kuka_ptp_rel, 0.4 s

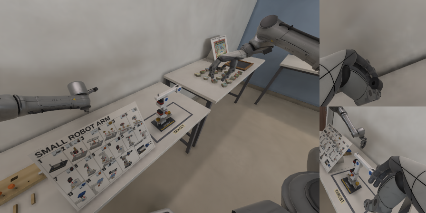R joints 67 84 -49 80 137 -78 -43, 621 -432 351, -9 26 -96, 50 85 18, 38, tips 14 23 134, 25 78 135, 7 77 136, -11 43 72. L joints 82 52 -103 80 55 -63 107, 804 360 110, 2 3 -100, -72 -69 -4, 24, tips 15 -31 134, 25 -71 136, 7 -70 135, -11 -47 60. Torso joints 668. Base. Camera 139 -18 634, 74 -15 -66, -20 -98 0

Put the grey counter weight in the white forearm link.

R: GRIP(37.8)
L: PTP_REL {A1 5.74, A2 -0.46, A3 1.60, A4 11.07, A5 1.75, A6 -8.44, A7 4.72}
L: GRIP(8.6)
